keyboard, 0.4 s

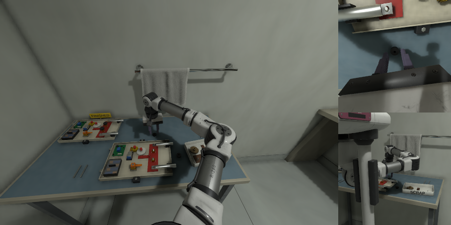R -94 493 517, 1 100 0, -98 1 -20, 34. Base. Camera 519, 0 56 83, 100 0 0

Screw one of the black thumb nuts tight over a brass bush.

> f16
